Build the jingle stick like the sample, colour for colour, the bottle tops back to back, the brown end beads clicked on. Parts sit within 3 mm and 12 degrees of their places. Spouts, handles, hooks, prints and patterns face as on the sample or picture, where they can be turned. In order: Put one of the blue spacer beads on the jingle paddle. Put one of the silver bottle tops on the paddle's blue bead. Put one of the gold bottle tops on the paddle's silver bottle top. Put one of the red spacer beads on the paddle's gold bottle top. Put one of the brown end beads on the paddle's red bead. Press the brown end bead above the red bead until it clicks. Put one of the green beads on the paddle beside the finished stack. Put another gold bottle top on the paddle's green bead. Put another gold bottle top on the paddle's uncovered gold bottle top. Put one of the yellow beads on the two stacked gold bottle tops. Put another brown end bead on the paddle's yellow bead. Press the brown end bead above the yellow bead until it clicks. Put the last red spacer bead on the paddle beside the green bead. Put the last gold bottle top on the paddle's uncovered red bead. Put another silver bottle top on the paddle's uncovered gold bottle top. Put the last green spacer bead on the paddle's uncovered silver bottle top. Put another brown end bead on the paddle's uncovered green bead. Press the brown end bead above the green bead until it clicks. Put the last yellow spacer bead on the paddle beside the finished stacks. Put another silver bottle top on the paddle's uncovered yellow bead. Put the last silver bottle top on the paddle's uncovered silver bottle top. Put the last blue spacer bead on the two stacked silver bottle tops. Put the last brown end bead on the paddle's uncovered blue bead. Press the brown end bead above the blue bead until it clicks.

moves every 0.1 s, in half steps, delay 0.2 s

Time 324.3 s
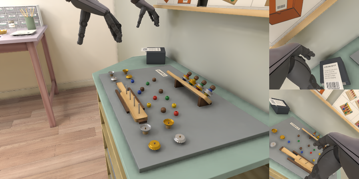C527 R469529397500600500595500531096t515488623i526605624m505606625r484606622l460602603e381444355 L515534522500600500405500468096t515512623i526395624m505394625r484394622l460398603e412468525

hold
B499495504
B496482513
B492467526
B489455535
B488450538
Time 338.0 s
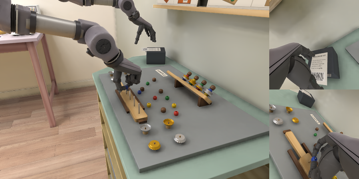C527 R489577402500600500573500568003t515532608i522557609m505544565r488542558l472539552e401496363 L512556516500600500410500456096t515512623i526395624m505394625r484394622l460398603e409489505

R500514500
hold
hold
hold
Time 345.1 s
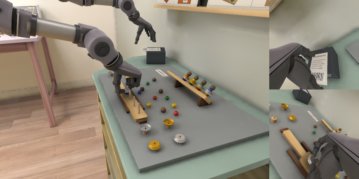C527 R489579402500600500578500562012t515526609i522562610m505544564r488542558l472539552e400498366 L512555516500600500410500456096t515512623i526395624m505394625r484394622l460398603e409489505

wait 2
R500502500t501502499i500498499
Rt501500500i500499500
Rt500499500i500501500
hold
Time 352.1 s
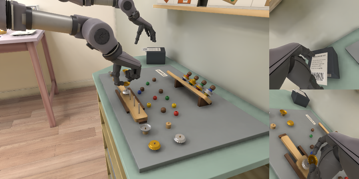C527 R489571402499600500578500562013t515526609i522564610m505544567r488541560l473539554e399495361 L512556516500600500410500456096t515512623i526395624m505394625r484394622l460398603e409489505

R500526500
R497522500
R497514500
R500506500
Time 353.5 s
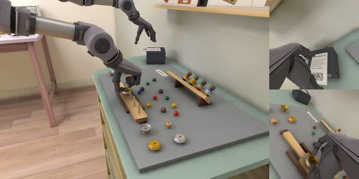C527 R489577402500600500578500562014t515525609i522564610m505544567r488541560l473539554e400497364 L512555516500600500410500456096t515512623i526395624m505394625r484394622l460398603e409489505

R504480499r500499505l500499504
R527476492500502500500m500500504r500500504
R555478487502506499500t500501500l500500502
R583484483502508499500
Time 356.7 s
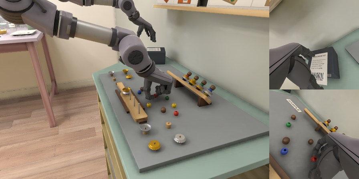C527 R515582396500600500583500555003t515532608i522556610m505544569r489540561l473538555e423499374 L512555516500600500410500456096t515512623i526395624m505394625r484394622l460398603e409489505

R412454518500492500500
R408460519500490500500
R417472517500492500500m500501499r500501499l500501499
R440492513501494502500
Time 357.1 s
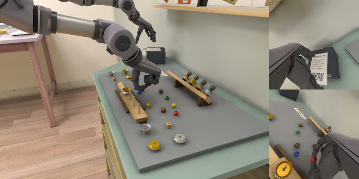C527 R503573399500600500582500558003t515532608i522556610m505544566r488541559l473539553e410497365 L512555516500600500410500456096t515512623i526395624m505394625r484394622l460398603e409489505

R461508510501496502500
R481510506
hold
hold
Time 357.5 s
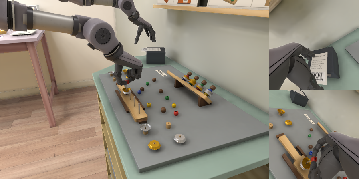C527 R490571402500600500579500562004t515532608i522556610m505545565r488542558l472539552e399495361 L512556516500600500410500456096t515512623i526395624m505394625r484394622l460398603e409489505

R502500499
hold
R500502500
R503504500
R504506502
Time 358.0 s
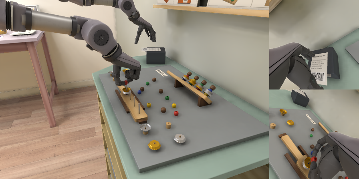C527 R489571402500600500579500562004t515532608i522556610m505545565r488542558l472539552e399495361 L512555516500600500410500456096t515512623i526395624m505394625r484394622l460398603e409489505

R506508500
R503510500
R500510500
R497516500
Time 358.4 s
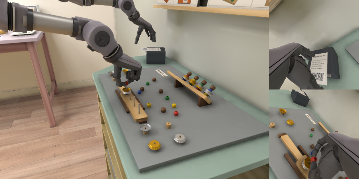C527 R490572402500600500579500562004t515532608i522556610m505545565r488542558l472539552e399496362 L512555516500600500410500456096t515512623i526395624m505394625r484394622l460398603e409489505

R497520500
R498514501
R500504500
hold
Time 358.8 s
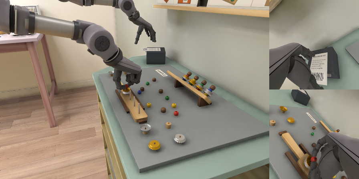C527 R489576402500600500579500562004t515532608i522556610m505545565r488542558l472539552e399497364 L512556516500600500410500456096t515512623i526395624m505394625r484394622l460398603e409489505

hold
R500502500t501503499i500497498
Rt500501500i500499500
Rt500499500i500501500
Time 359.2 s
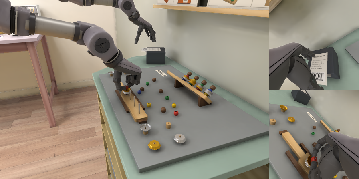C527 R489576402500600500579500562004t515532608i522556610m505545565r488542558l472539552e399497364 L512555516500600500410500456096t515512623i526395624m505394625r484394622l460398603e409489505

hold
Rt500499500i500501500
Rt500499500i500501500
R500490500t500497500i500503500
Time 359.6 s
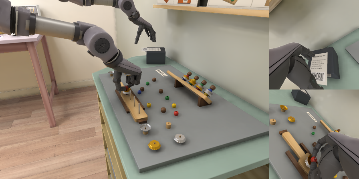C527 R489576402500600500579500562005t515530608i522557610m505545565r488542558l472539552e399497364 L512555516500600500410500456096t515512623i526395624m505394625r484394622l460398603e409489505

R503478500t500493500i501509499m500499503r500499502l500499502
R511460501t500493501i501510500m500499505r500499505l500499504
R528452505500504500500t501496500m500499507r500499506l500499505
R559470513500508500500t501500500i500503500m500500506r500499505l500499505
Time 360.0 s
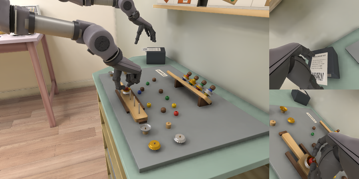C527 R489574402500600500579500562010t515527608i522560610m505545565r488542558l472539552e399496363 L512556516500600500410500456096t515512623i526395624m505394625r484394622l460398603e409489505

R585498519500512500500t500502500m500500504r500499503
R600524524500514500500r500500502
R596538522500514500500m500500501l500500501
R584542520500512500500m500500501r500500501
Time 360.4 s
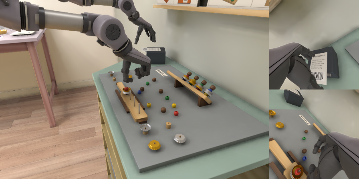C527 R500569404500600500582500558016t516524608i523568610m505544573r489540565l473538558e407498366 L512556516500600500410500456096t515512623i526395624m505394625r484394622l460398603e409489505

R570538516499510498500
R552532511499508498500
R535524507499506498500
R515514502
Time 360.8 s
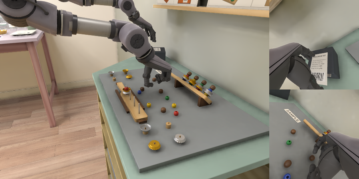C527 R518577408500600500586500550015t515525609i523568610m505544574r489540566l473538559e422502381 L512555516500600500410500456096t515512623i526395624m505394625r484394622l460398603e409489505

hold
hold
hold
R500516500t500501500i500498500
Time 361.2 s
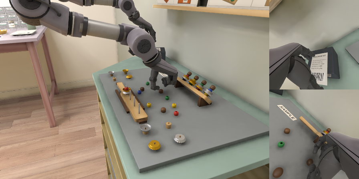C527 R523580409500600500588500548015t515525609i523568610m505544574r489540566l473538559e427503386 L512555516500600500410500456096t515512623i526395624m505394625r484394622l460398603e409489505

R499528498t500504500i499495500
R499528498500502500500
R499516498t500504500i499495500
R500508500i499495500
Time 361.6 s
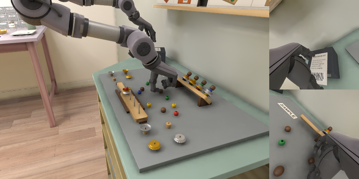C527 R523583409500600500588500548013t515526609i523566610m505544574r489540566l473538559e428503388 L512555516500600500410500456096t515512623i526395624m505394625r484394622l460398603e409489505

Rt500502500i499495500
Rt500502500i499495500
Rt500501500i500497500
Rt501501499i500498499r500500499
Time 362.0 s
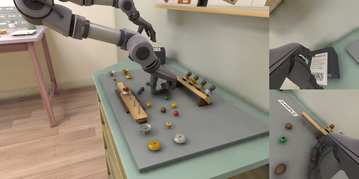C527 R522585409500600500588500547007t515530609i522559610m505544574r489540566l473538559e429503389 L512555516500600500410500456096t515512623i526395624m505394625r484394622l460398603e409489505

R500500500t501503498i500497497m500500497r500500497l500500498
R500498500
R500492500t501505498i500495498m500500497r500500497l500500497
R500486500t500505499m500500497r500500497
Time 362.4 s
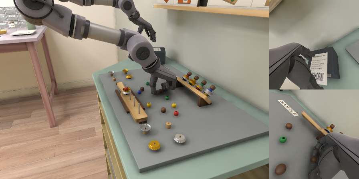C527 R522585409500600500588500547006t516530608i522558609m505544574r489540565l473538559e429503389 L512556516500600500410500456096t515512623i526395624m505394625r484394622l460398603e409489505

R497482500m500500497l500500498
R480478496m500500497r500500497l500500498
R460474490m500500497r500501497l500500498
R434470486
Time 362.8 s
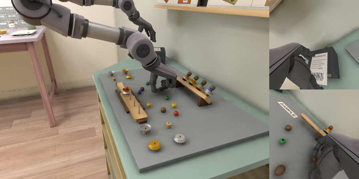C527 R522582409500600500588500547005t515531608i522557609m505544569r489540561l473538556e427503387 L512555516500600500410500456096t515512623i526395624m505394625r484394622l460398603e409489505

R418464482m500500497l500501498
R409462481m500501498r500501499
R406462481
R415472481
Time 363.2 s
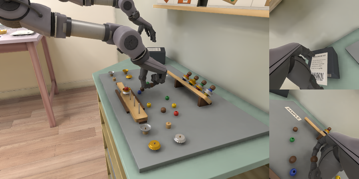C527 R511576406500600500588500547004t515531608i522557609m505544566r488541558l473538554e414503378 L512555516500600500410500456096t515512623i526395624m505394625r484394622l460398603e409489505

R427484484
R448498489
R468508494
R485510498
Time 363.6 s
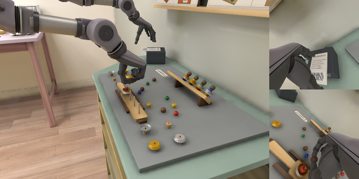C527 R493570402500600500588500547005t515531608i522557609m505545565r488542558l473539553e398498366 L512556516500600500410500456096t515512623i526395624m505394625r484394622l460398603e409489505

hold
hold
hold
R503502500
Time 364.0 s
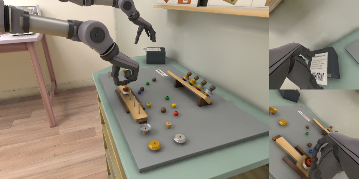C527 R489571402500600500588500547005t515531608i522557609m505545565r488542558l473539553e395497365 L512555516500600500410500456096t515512623i526395624m505394625r484394622l460398603e409489505

R504506502
R506508500
R506508500
R503508500
R498508501
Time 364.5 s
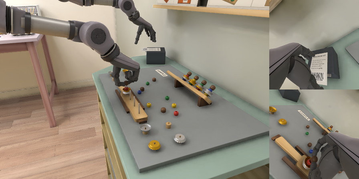C527 R489572402500600500588500547005t515531608i522557609m505545565r488542558l473539553e396498365 L512555516500600500410500456096t515512623i526395624m505394625r484394622l460398603e409489505

R497506500
hold
hold
hold
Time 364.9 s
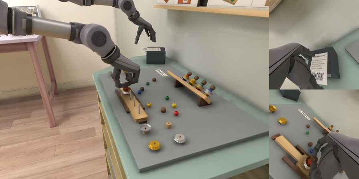C527 R489574402500600500588500547005t515531608i522557609m505545565r488542558l473539553e396498366 L512556516500600500410500456096t515512623i526395624m505394625r484394622l460398603e409489505

R500502500t502503499i500497499l500501500
Rt501501500i500499500
Rt500499500i500501500l500499500
Rl500499500
Rt499499500i500501500
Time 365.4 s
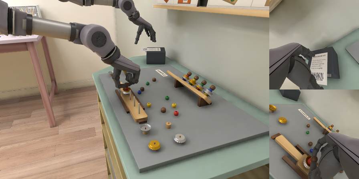C527 R489574402500600500588500547005t515530609i522557610m505545565r488542558l472539553e396498366 L512555516500600500410500456096t515512623i526395624m505394625r484394622l460398603e409489505

Rt500499500i500501500
Rt500497500i500503500
Rt500494500i501509500m500499503r500499502l500500502
Rt501494500i501509500m500499505r500499505l500499504
